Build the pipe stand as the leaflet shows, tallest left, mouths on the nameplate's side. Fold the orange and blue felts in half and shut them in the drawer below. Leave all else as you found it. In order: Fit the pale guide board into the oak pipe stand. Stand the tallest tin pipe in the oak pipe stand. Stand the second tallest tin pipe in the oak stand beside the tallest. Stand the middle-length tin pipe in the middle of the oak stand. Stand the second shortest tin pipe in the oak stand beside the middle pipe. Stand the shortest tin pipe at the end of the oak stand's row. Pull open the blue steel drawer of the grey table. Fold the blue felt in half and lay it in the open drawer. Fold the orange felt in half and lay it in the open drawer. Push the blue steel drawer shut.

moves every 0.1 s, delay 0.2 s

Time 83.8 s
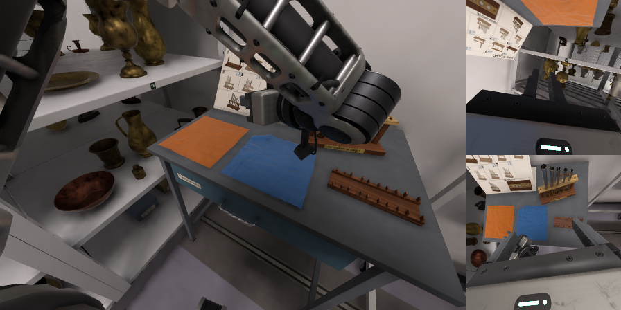C539 R557481310517582554595500470110e592477241 L509534334457528586411501455021e472480291

L495506506501490481500e494498501
L494508507502489476500e489502507
L493509508502488474500
R500502501500500500460 L494508508502487474500
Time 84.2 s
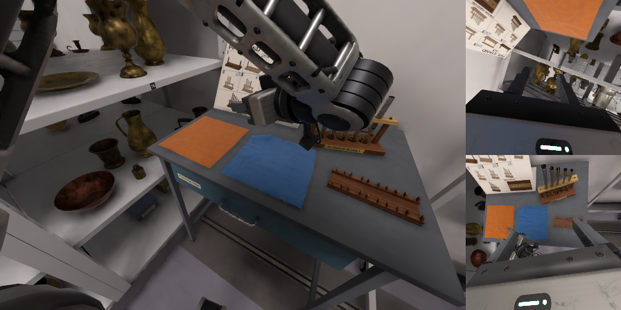C539 R557481310517582554595500470110e592477241 L507537337454538581421524444056e470479291

R502511505500501501460 L495508509502487474500
R505523510500503502460 L494509509503487474500
R507534515501505503460 L494509509502486474500
R508541518501505503479 L495508508502486475500
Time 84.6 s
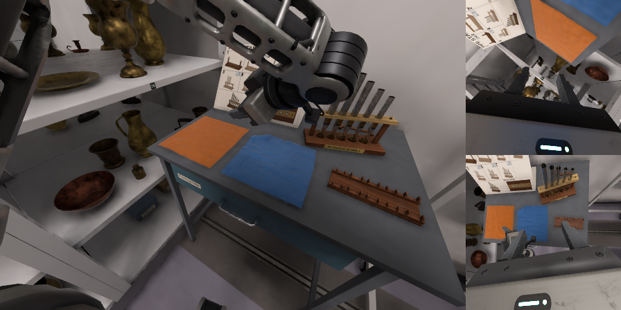C539 R558486312517583554595501468049e595479242 L504540340457553574449553432056e462482296

R508546519501506504500 L495508508502485475500e483504506
R507548519501507504500 L494509508502484476500
R505548518501507504500 L494508508501482477500
R501548517501508505500e508515508 L494508508500481477500
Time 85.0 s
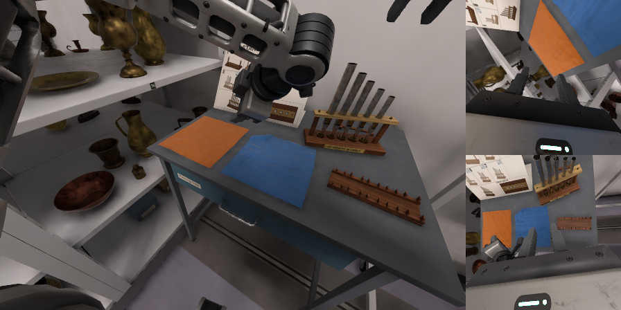C539 R561505320518583554591507459028e601487245 L502544344464566566488567427056e454484300

R498549514502510507500 L494508509500481478500
R494550511502512507500 L494508508500480479500
R489550509502513508500 L495508508499479480500
R483548506503514509500 L495507508498478481500
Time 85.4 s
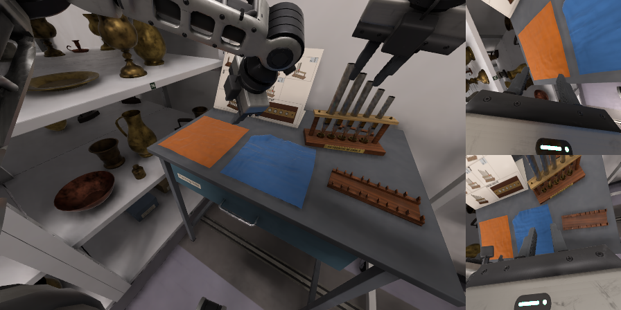C539 R561527326518583553583516447028e604494250 L499547348470577556533564430056e447488303

R478545501503516510500 L494507507497478481500e489507504
R474544497503518511500 L495507507497478482500e488506503
R469541494503519511500 L494507508497477483500e489508504
R466538491503519512500 L495508508497476483500e489509505
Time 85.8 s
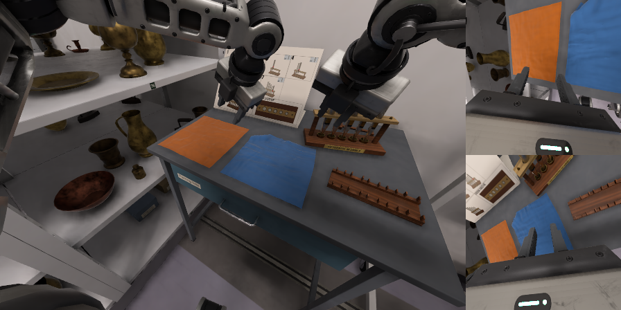C539 R551547327518583552565530430028e601500258 L497550351477587544570546446056e442491305

R463534489504519512500 L495507507496476484500e489509504
R462532487504520512500 L495507507496476485500e490509504
R460529485504520512500 L495507508495475486500e492509504
R459526483504520512500 L494507508494474487500e494509504
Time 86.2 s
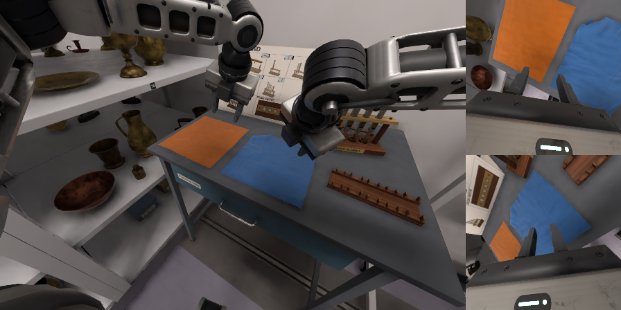C539 R535563323519584551536543417028e591504268 L495554354485594532594523474056e438495307

R458524481503520511500 L495507507494474488500e496508503
R458522481503519511500 L495507507494474489500
R457521481504519512500 L494506507493474491500
R457521480504520512500 L494506507491474492500
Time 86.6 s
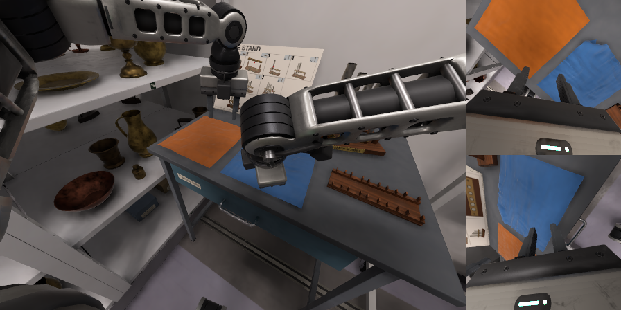C539 R517574315520584550503551414028e575509277 L493557358493598518599504512056e436499309

R457521480504520511500 L495506507491474492500
R458522482503519511500 L495506508491473492500
R465530487503516510500 L495506507491473493500
R475538495503513508500 L496506507491474493500e501507503
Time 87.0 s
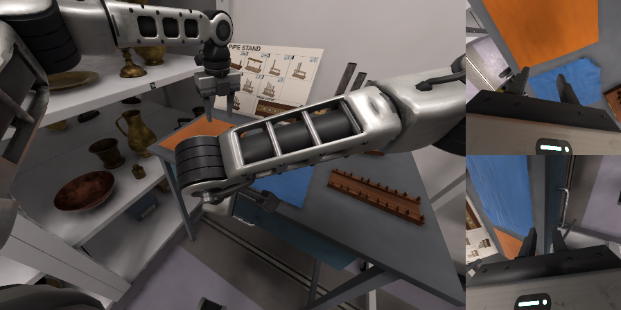C539 R498583306520585549469553421028e557517282 L490559361501600503586497551056e436504311

R488541505502508505500 L496505507491475493500e500506503
R499540512 L496505507492477493500e499508504
R504532512 L497504506494482495500
R504522509 L498503504496488497500
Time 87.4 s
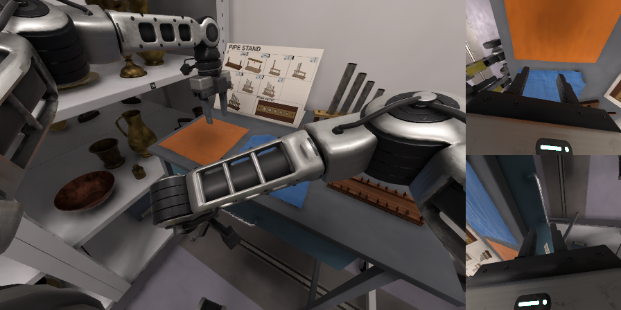C539 R492601307521585549455553428028e548528284 L488562364513599492561498580056e436507312

R503511505e503510501 L500501501498494498500
hold
R500500500 L500500500
hold
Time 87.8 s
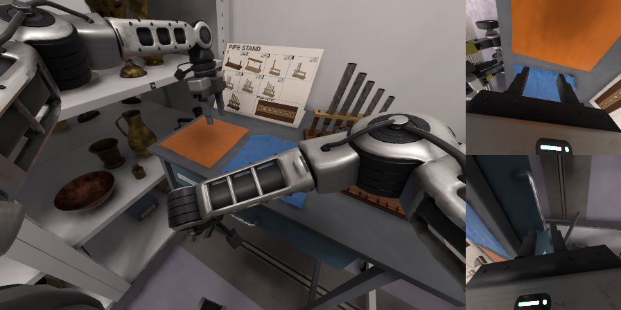C539 R493607310520585549455552427028e549533284 L488563365517598490551500586056e435509313

hold
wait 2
R502506504
R504513508
R504515509499500500500e503514500
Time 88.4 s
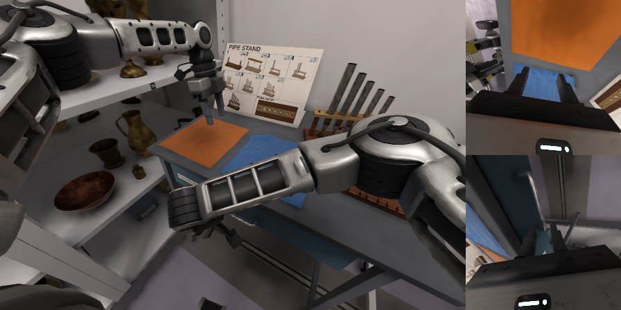C539 R494609311520585549456552427028e549533284 L488563365517598490551500586056e435509313

R503514508e506520499
R503512507e504517499
R503511506
R502507504
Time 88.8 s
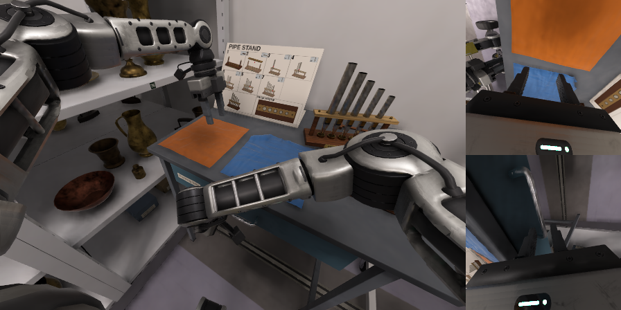C539 R495614314520585548456552427028e550540284 L488563365517598490551499586056e435509313

hold
hold
R500500499500500500472
hold
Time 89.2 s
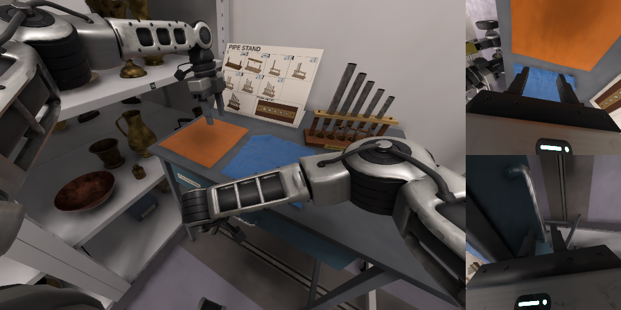C539 R495616315520585548456552427028e551541284 L488563365517598490551500586056e435509313

R500500500
hold
R499500499
R495500492499500501500
R490500483497501502500
R481501469492501505500
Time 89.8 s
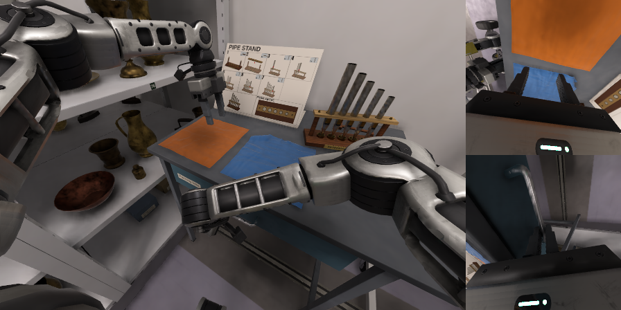C539 R495616315520585548456552427010e551541283 L488563365517598490551500586056e435509313

R473501455487500508500
R470501451484500510500
R470502451483500511500
R469502450483500511500
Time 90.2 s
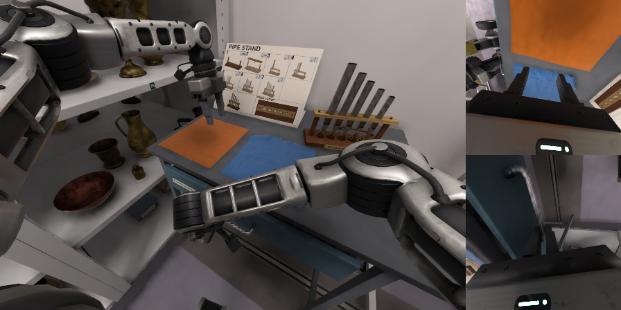C539 R489616305516591539453542422010e549543283 L488563365517598490551500586056e435509313

R469502450484501511500
R469502450484501512500
R470502451483501512500
R470502451483501512500
